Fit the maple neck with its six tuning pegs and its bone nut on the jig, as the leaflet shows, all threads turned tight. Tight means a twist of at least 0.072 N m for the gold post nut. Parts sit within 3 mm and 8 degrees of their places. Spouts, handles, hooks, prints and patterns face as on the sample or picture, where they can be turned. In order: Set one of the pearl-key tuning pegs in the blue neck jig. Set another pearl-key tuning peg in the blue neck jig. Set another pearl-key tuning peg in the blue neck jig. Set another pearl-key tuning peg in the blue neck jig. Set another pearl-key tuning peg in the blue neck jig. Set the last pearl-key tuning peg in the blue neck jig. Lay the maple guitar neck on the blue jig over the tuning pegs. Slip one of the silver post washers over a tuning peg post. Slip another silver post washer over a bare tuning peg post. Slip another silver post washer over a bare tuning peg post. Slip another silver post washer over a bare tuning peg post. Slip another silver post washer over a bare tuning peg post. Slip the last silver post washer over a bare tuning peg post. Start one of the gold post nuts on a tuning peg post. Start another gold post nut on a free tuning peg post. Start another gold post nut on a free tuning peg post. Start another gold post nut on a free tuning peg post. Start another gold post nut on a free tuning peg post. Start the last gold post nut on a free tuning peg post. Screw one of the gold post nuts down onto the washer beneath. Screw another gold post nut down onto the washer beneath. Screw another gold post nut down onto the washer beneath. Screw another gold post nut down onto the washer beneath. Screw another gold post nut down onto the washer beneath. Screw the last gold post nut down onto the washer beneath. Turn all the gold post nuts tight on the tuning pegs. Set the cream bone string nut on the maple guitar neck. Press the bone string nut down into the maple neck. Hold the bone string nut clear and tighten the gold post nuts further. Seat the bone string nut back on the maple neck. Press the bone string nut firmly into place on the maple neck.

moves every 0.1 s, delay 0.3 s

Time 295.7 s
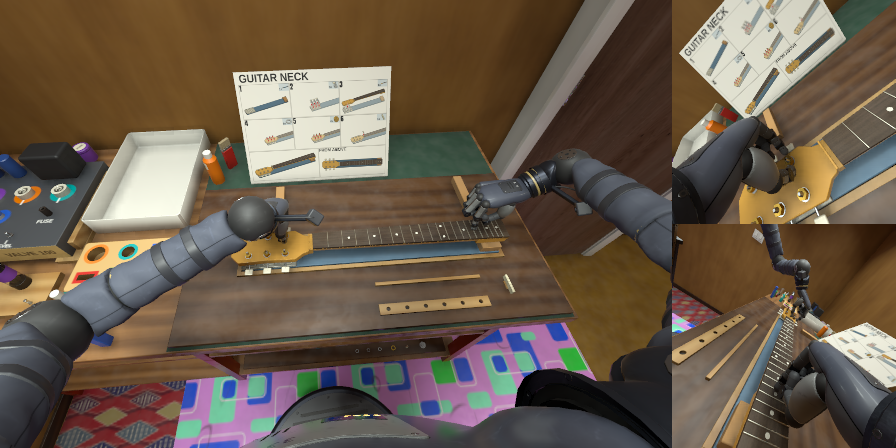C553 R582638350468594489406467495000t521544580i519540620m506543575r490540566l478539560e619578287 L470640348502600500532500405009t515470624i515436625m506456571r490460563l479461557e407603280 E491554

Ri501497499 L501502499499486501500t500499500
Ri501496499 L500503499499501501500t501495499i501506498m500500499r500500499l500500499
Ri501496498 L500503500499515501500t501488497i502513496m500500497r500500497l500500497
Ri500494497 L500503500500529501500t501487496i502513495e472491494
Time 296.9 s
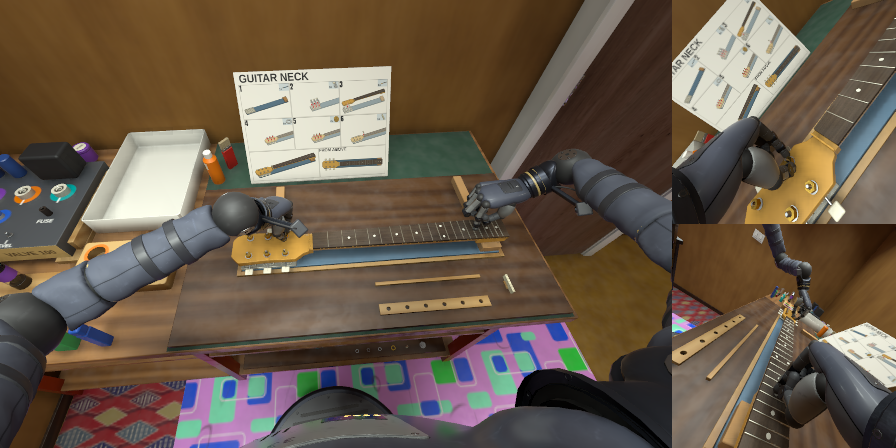C553 R582638350468594489406467495000t521544580i519536619m506543575r490540566l478539560e619578287 L470640348500600501459500409001t517465624i516442625m507456568r490460560l479460554e394593280 E491554

Ri500499500 Lt499502500i500498500r500500501
Ri499501501 Lt499503500i500497500
Ri499502501
Lt499503500
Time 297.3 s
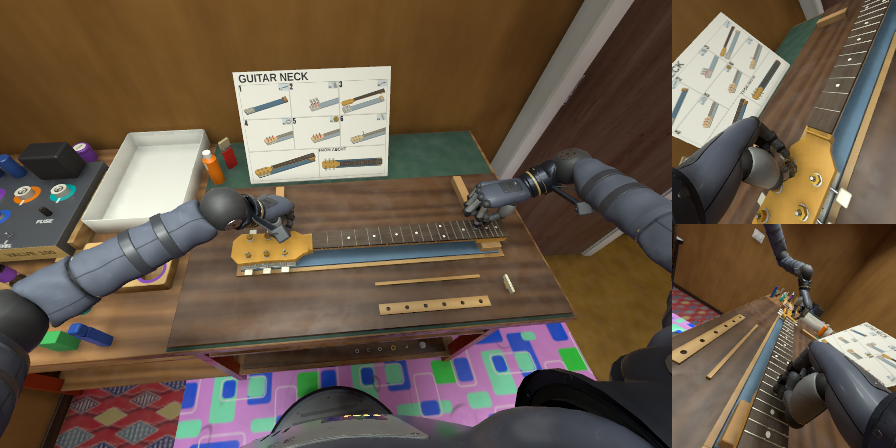C553 R582638350468594489406467495000t521544580i519537620m506543575r490540566l478539560e619578287 L470640348500600500449501414004t518467624i516441625m507456569r490460561l478460555e392591280 E491554

Ri499500499 L500501501499498501500i499498500
Ri499501499 L500497501500491500500i499497500
Ri498502500 L500491501500481500500
Ri498502500 L500488500500471500500t499500500m500500502r500500502l500500501
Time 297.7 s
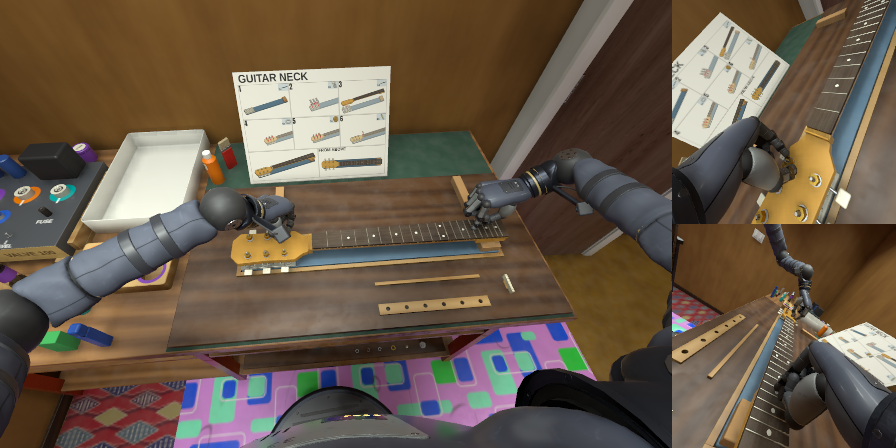C553 R582638350468594489406467495000t521542581i518541622m506543575r490540566l478539560e619578287 L470640348500600500450500413007t517470624i516439625m507456569r490460561l478460555e392591280 E491554

Ri497503500 L498489500500464500500r500500503l501501503
Ri497504501 L494494500500461501500m500500502r500499503e521511508
Ri497504501 L488498500500463501500t499500500i500499500m500500502r500500502l501501503
Ri497504501 L481500500500471501500m499500502r500500502l500500502
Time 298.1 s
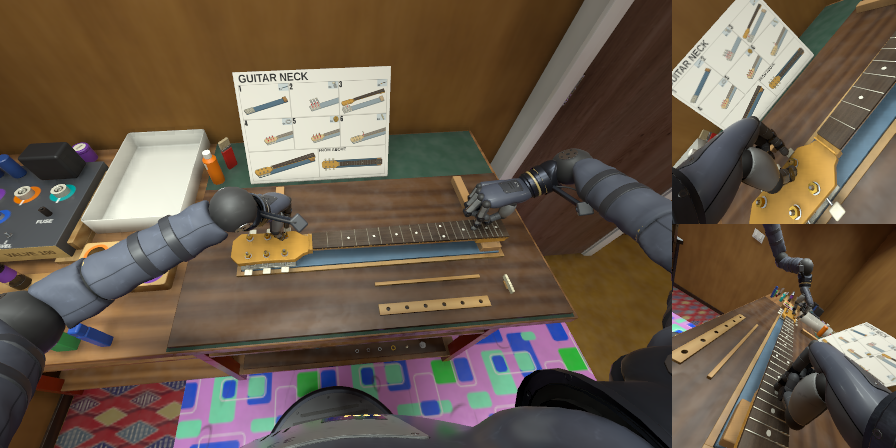C553 R582638350468594489406467495000t521542581i518542622m506543575r490540566l478539560e619578287 L469635348501600500494500400009t516470624i515436625m507456570r490460563l479460557e397596281 E491554

R498504500i496505501 L479501499500480500500m499500502r500500502
Ri496506501 L481502499500490500500m500500502l500500501
Ri496506501 L487502499m500500502
Ri495507502 L494501500
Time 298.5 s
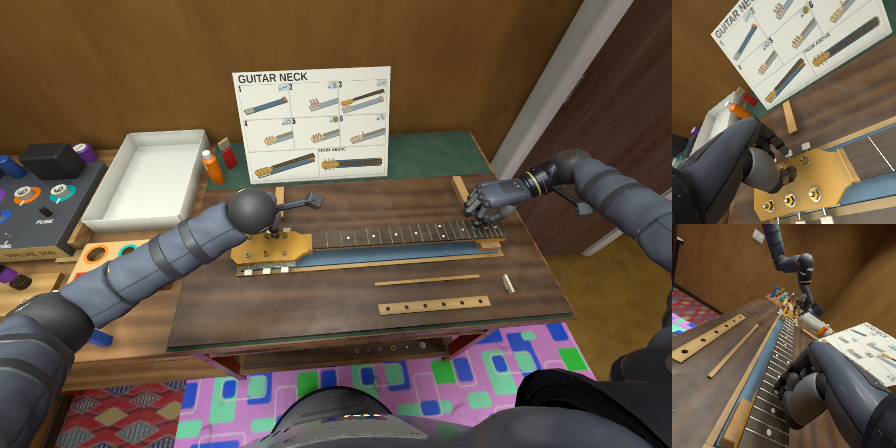C553 R582638350468594489406467495000t521543581i518543623m506543575r490540566l478539560e619578286 L463634348500600500530500405010t515470624i515435625m506456572r490460565l479461559e402599281 E491554

Ri495507502
Ri495508502
Ri494508502
Ri495507501
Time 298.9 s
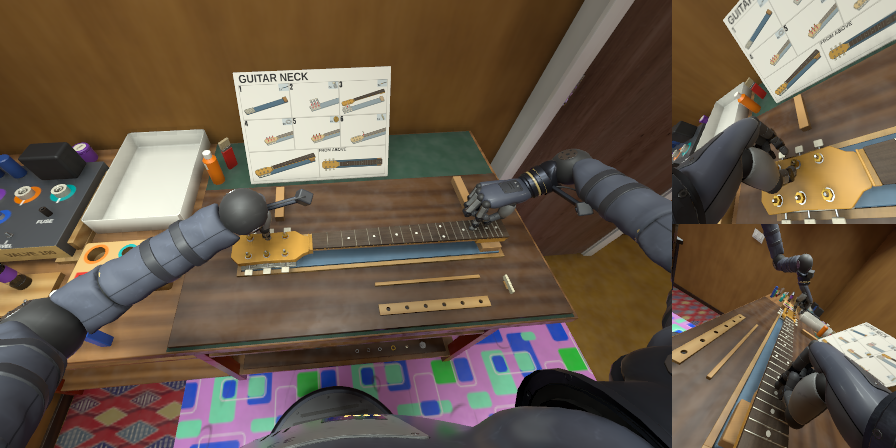C553 R582638350468594489406467495000t521544580i517546624m506543575r490540566l478539560e619578287 L459634347500600500533500405010t515470624i515435625m506456574r490460566l479461560e400599280 E491554

Ri495506501
hold
Ri494507501
L500505501
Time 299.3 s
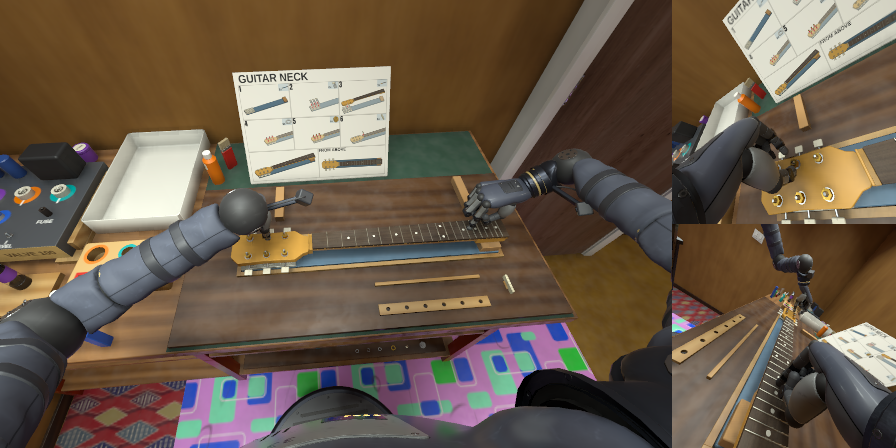C553 R582638350468594489406467495000t521544580i517551625m506543575r490540566l478539560e619578286 L459634347500600500532500405010t515470624i515435625m506456574r490460566l479461560e400599280 E491554

Ri495504500 L499510501500501500500
Ri496500499 L499514500500502500500
Ri496498499 L499514500t500498500i500502500
Ri497497499 L499510500500501500500t500495500i500504500
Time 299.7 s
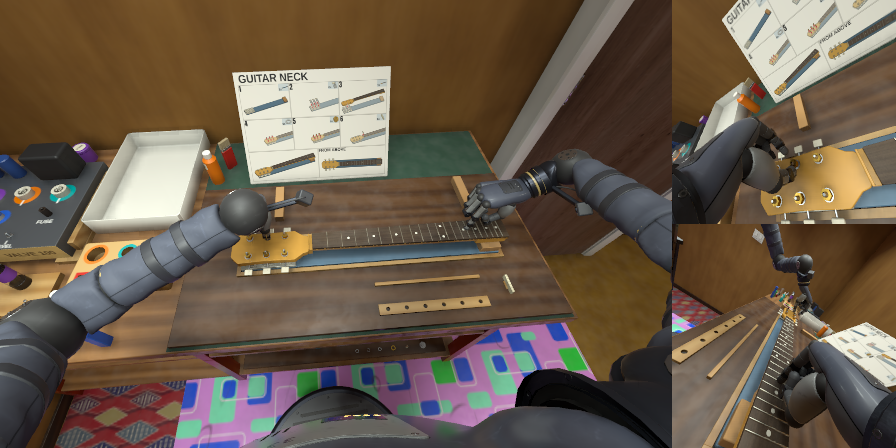C553 R582638350468594489406467495000t521544580i516556626m506543575r490540566l478539560e619578286 L459637347500600500531500405010t515470624i515435625m506456574r490460566l479461560e400599279 E491554

Ri498495499 L500504500500502500500i500504500
Ri498494498 Li500505500
Ri498494498 L500501501500502500500t500498499i500502499
L500502501500510500500t500494498i501505498m500500498r500500498l500500498
